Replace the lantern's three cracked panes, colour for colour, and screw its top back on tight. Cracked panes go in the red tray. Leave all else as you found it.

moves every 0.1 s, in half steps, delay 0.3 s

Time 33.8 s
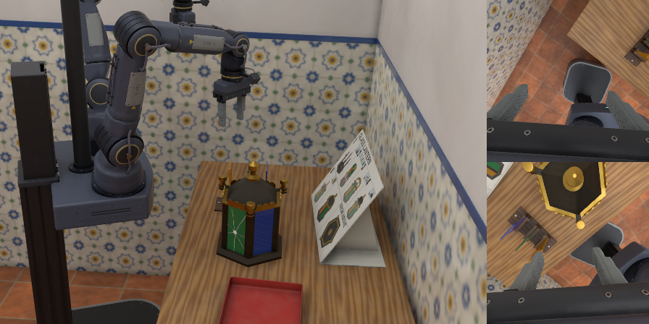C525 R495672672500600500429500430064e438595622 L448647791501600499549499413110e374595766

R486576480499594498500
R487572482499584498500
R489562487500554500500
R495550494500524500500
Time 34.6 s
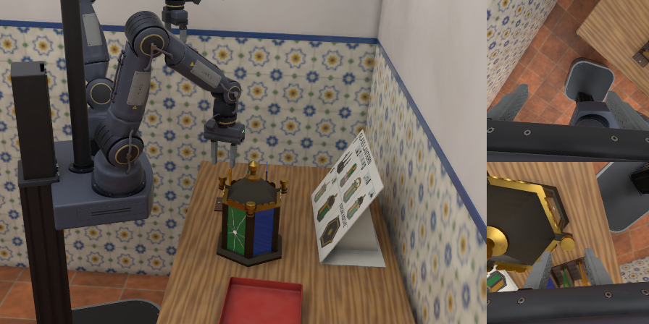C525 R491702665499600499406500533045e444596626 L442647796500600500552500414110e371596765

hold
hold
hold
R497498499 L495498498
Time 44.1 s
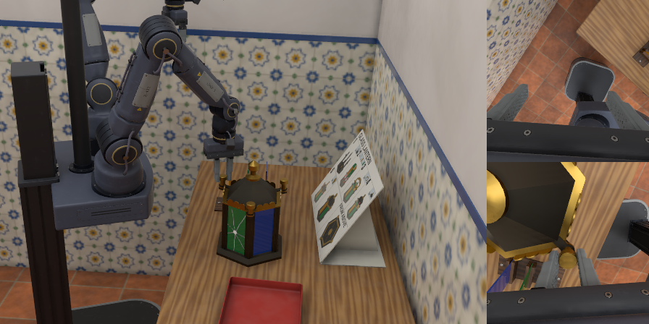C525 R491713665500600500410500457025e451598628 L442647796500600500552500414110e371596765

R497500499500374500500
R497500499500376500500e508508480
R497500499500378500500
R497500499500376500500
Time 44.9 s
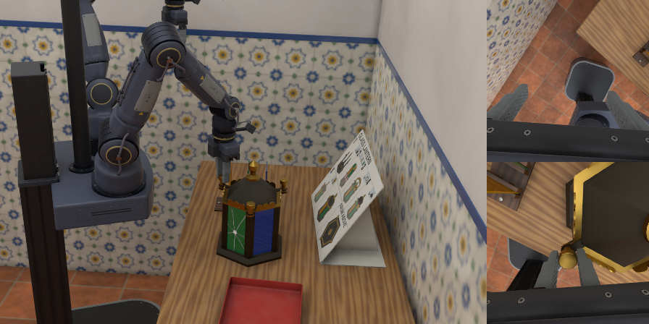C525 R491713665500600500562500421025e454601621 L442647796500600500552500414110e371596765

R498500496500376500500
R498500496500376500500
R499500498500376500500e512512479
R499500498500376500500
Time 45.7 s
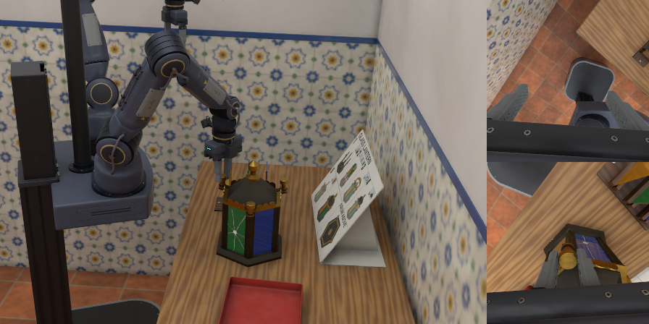C525 R491713665500600500563500577025e457604615 L442647796500600500552500414110e371596765

hold
hold
hold
hold
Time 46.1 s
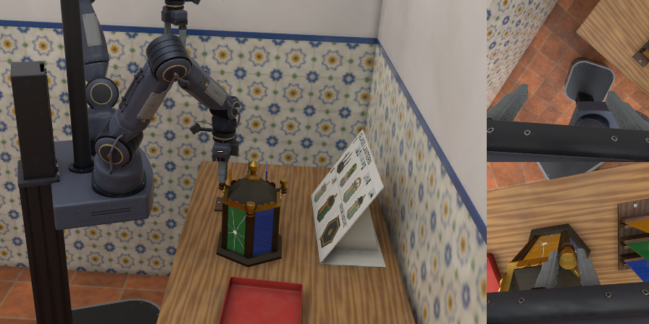C525 R491713665500600500512500599030e458606612 L442647796500600500552500414110e371596765

R497498499500528500500
R497498499500576500500
R497498499500608500500
R497498499500622500500
R498498501500622500500
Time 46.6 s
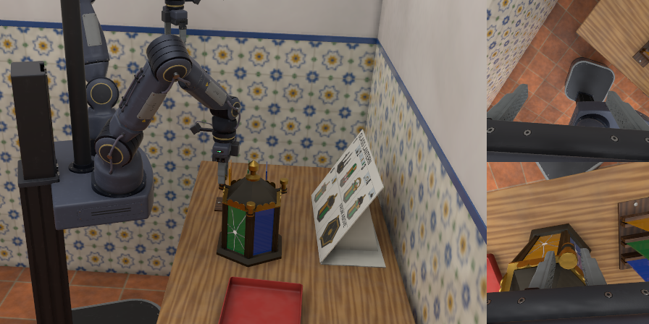C525 R491713665499600500519500598035e458606613 L442647796500600500552500414110e371596765

R497500499500624500500
R499500498500626500500
R497498499500624500500e495494512
R497498499500624500500
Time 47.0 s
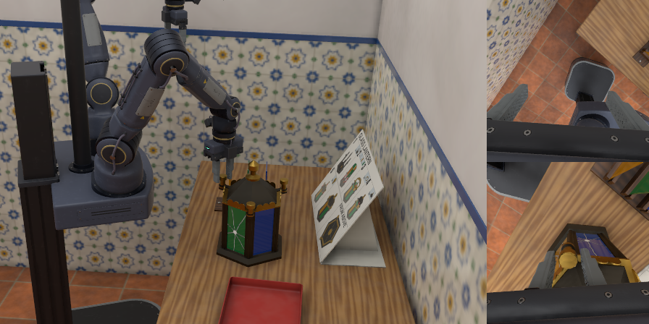C525 R491713665499600500585500552035e456603616 L442647796500600500552500414110e371596765

R497498499500624500500
R500498500500622500500
R500498500500624500500
R497500499500622500500
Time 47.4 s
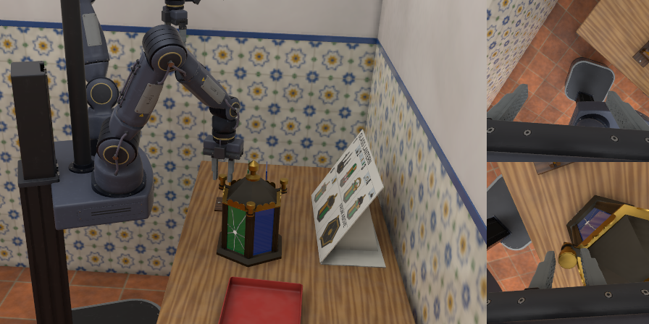C525 R491713665500600500593500464035e454602619 L442647796500600500552500414110e371596765

R497500499500626500500
R497498499500624500500
R499498498500622500500
R499498498500624500500
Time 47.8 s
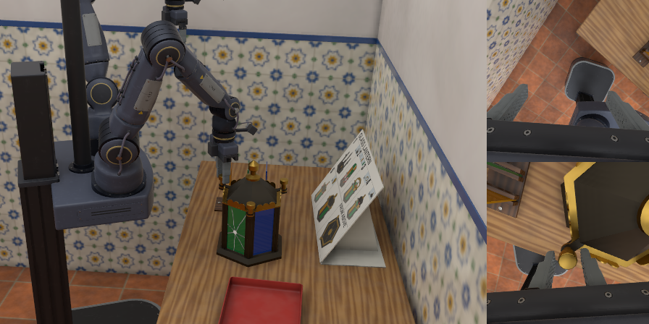C525 R491713665500600500531500405035e453600623 L442647796500600500552500414110e371596765

R497500499500624500500e497496508
R497500499500626500500
R496500497500624500500
R499498498500622500500
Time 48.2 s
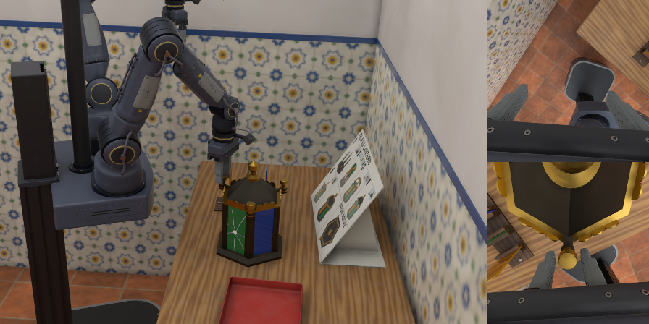C525 R491713665500600500446500416035e452599626 L442647796500600500552500414110e371596765

R497498499500624500500
R497498499499598498500
R497498499499548498500
hold
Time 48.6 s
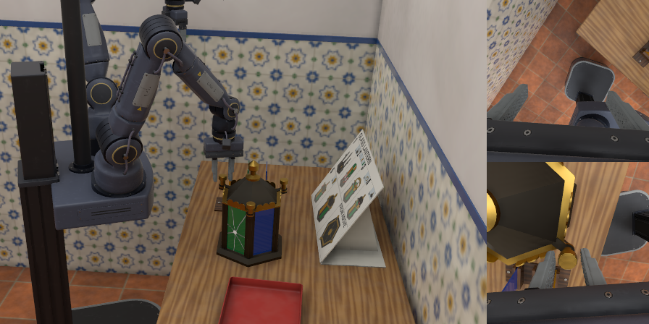C525 R491713665500600500400500490035e451598628 L442647796500600500552500414110e371596765

hold
hold
R497500499500500500485
hold
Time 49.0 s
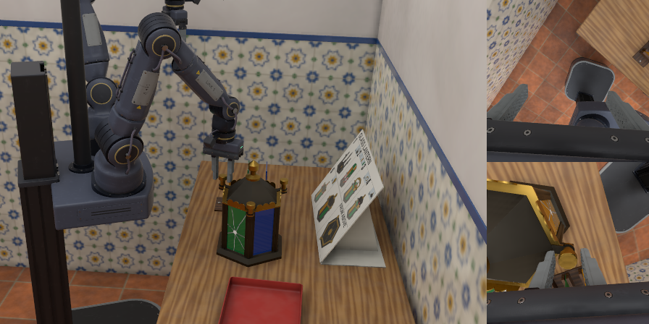C525 R491713665500600499406500535035e450597630 L442647796500600500552500414110e371596765

hold
hold
R499498498
hold
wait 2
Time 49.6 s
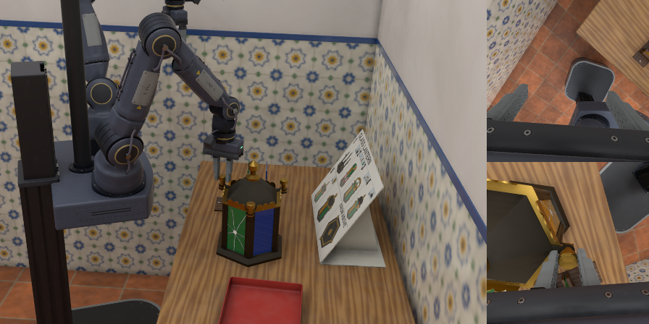C525 R491713665500600499406500535025e450597630 L442647796500600500552500414110e371596765

R499498498500472500500
R499498498500424500500
R499498498500390500500
R497498499500380500500
R497498499500378500500
R497498499501376502500
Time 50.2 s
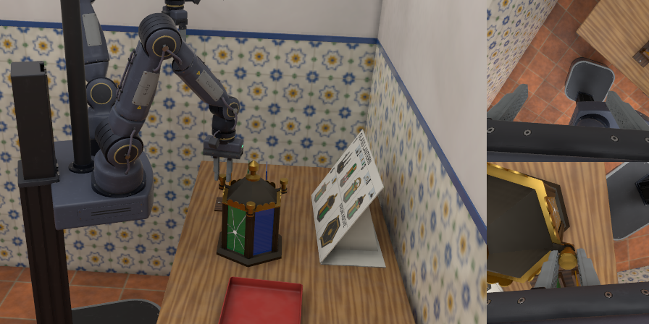C525 R491713665500600499401500510025e451597629 L442647796500600500552500414110e371596765

R497498499501376502500
R497498499500374500500
R497498499500376500500e508508480
R497498499500374500500
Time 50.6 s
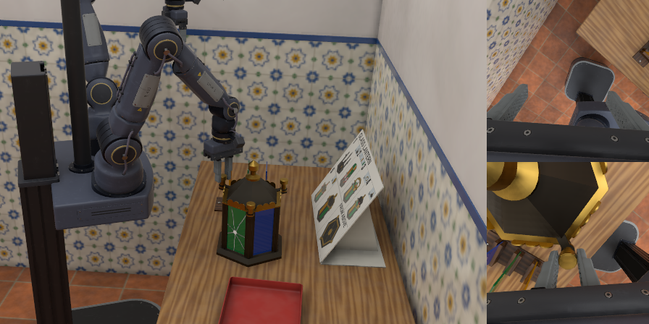C525 R491713665500600500428500430025e451598626 L442647796500600500552500414110e371596765

R497498499500376500500
R497498499500376500500
R497498499500376500500
R497498499500376500500
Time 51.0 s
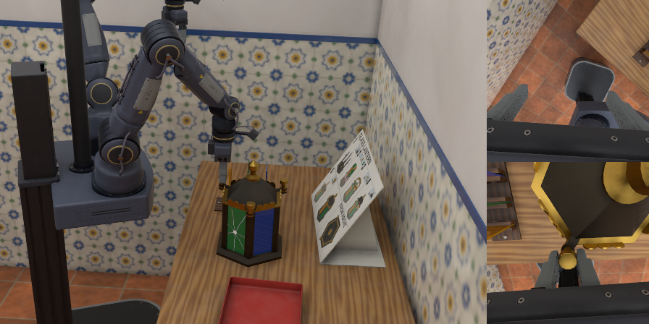C525 R491713665500600500510500401025e453600623 L442647796500600500552500414110e371596765

R497498499500376500500
R497498499500376500500
R498498496500376500500
R498498496500376500500
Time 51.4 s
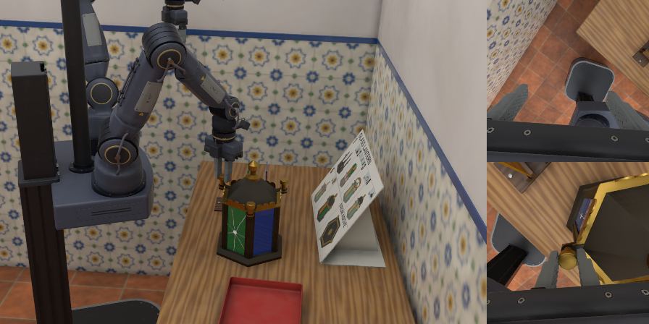C525 R491713665500600500584500446025e454601620 L442647796500600500552500414110e371596765

R499498498500374500500e508514480
R499498498500374500500
R499498498500378500500
R499498498499378498500
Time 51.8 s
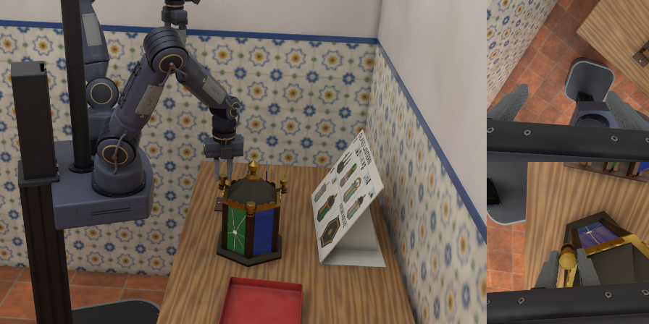C525 R491713665500600500595500532025e456603617 L442647796500600500552500414110e370596765

R499498498499404498510
R499498498500452500500
R499498498500486500500
hold
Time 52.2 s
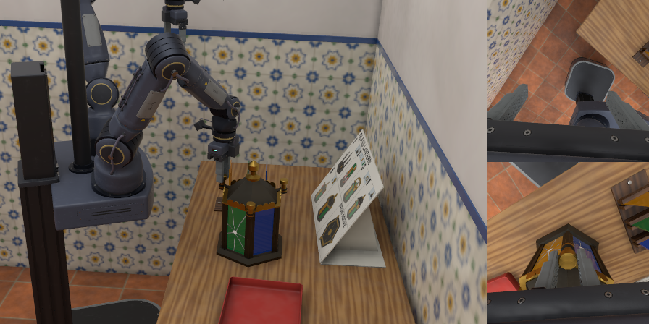C525 R491713665500600500533500594025e457606613 L442647796500600500552500414110e371596765

hold
hold
R497500499500528500500
R497500499500574500500
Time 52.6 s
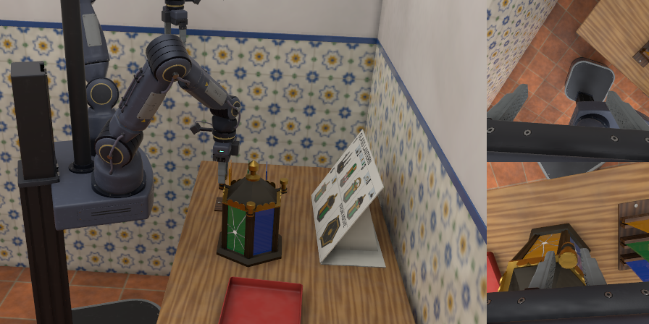C525 R491713665500600500512500599035e458606613 L442647796500600500552500414110e371596765

R497498499500610500500
R497498499500622500500
R498498501500622500500
R497498499500624500500
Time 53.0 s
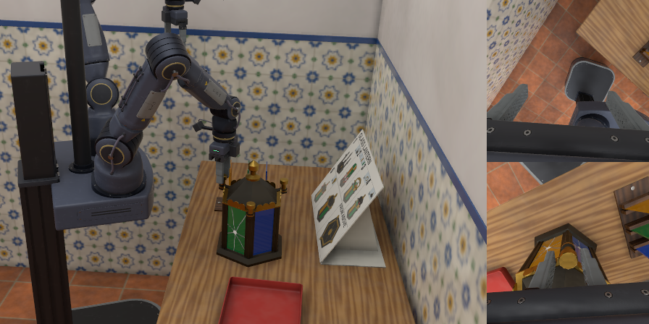C525 R491713665499600500546501589035e457605614 L442647796500600500552500414110e371596765

R497498499500624500500e494492510
R497500499500622500500
R499500498500624500500
R499498498500622500500
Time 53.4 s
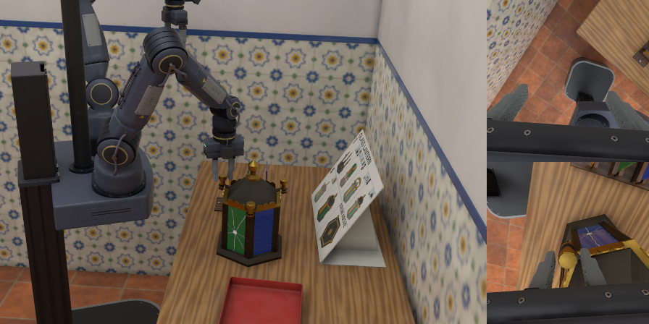C525 R491713665499600500598501521035e455603617 L442647796500600500552500414110e371596765

R498498501500624500500
R498498501500626500500
R497498499500622500500
R497498499500624500500
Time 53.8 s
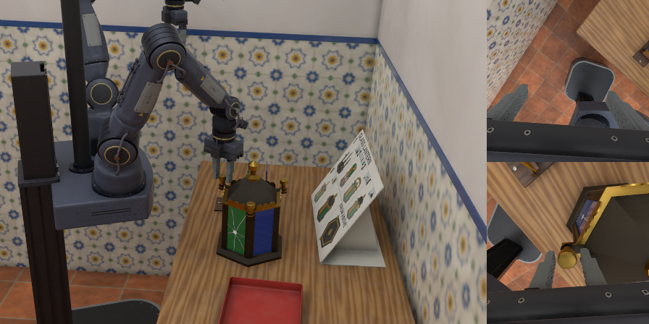C525 R491713665500600500577501436035e454601620 L442647796500600500552500414110e371596765

R499500498500624500500
R499500498500622500500
R497498499500624500500
R497498499500624500500
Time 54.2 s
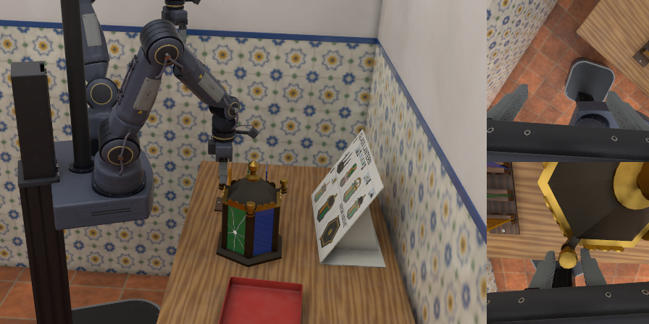C525 R491713665500600500498500400035e452600623 L442647796500600500552500414110e371596765

R497498499500624500500e497496508
R499500498500624500500
R499500498500624500500
R497498499500624500500
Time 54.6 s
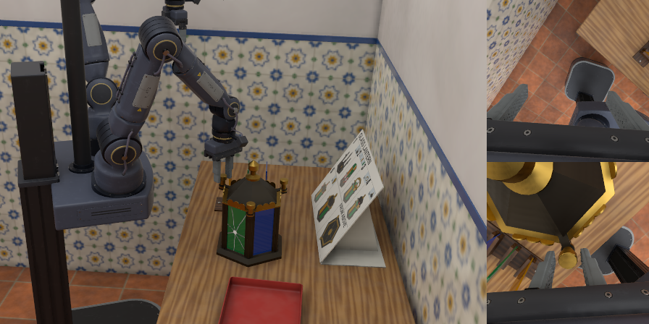C525 R491713665500600500421500439035e451598626 L442647796500600500552500414110e371596765

R497498499500598500500
R497498499499550498500
hold
hold
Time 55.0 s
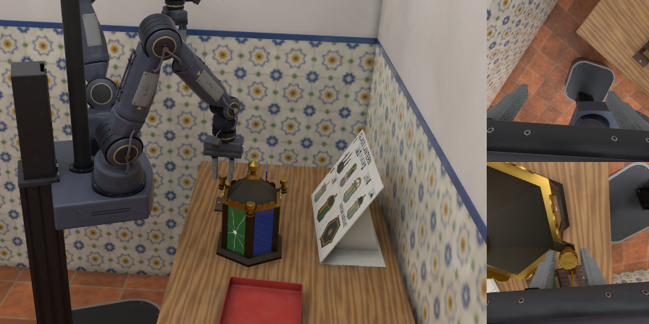C525 R491713665500600500403500523035e450597629 L442647796500600500552500414110e371596765

hold
R499500498500498500485
hold
hold
R497498499
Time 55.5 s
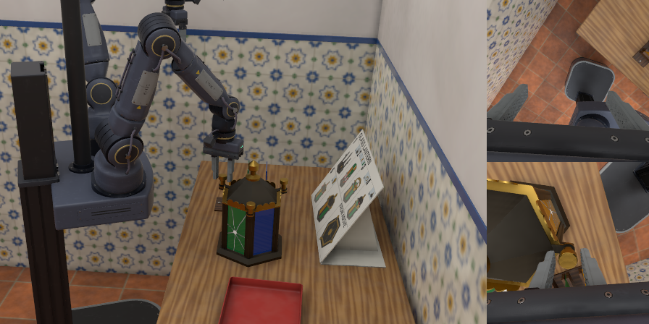C525 R491713665500600499406500535035e450597630 L442647796500600500552500414110e371596765

hold
hold
hold
hold
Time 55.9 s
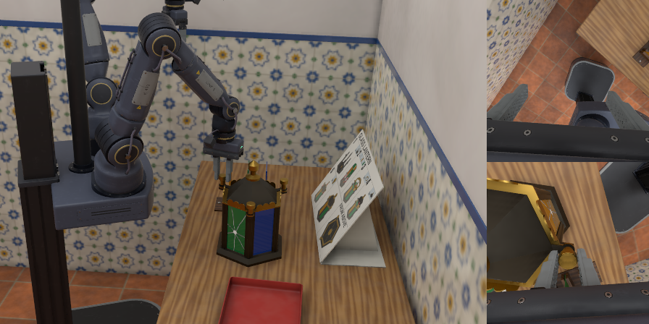C525 R491713665500600499406500534025e450597630 L442647796500600500552500414110e371596765

R499498498500474500500
R499498498500426500500
R499498498500390500500
R499498498500376500500
R497498499500378500500
R497498499500378500500
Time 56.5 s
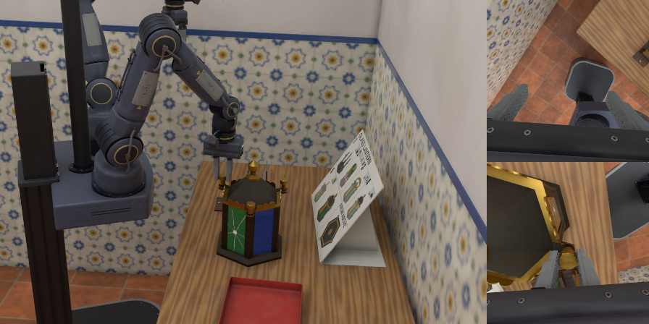C525 R491713665500600499401500512025e450597629 L442647796500600500552500414110e371596765

R497498499500378500500
R497498499501376502500
R497498499500376500500
R497498499500376500500e508510480
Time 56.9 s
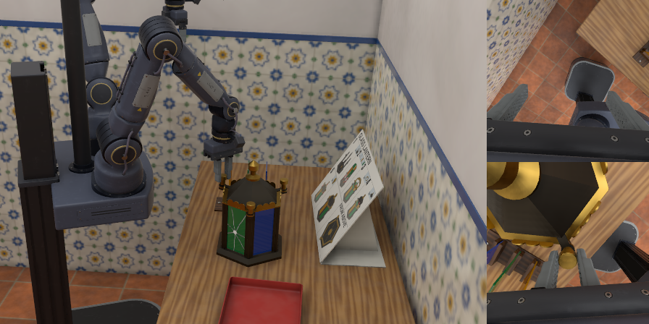C525 R491713665501600500429500430025e451598626 L442647796500600500552500414110e371596765

R497498499500376500500
R497498499500376500500
R497498499500374500500
R497498499500378500500
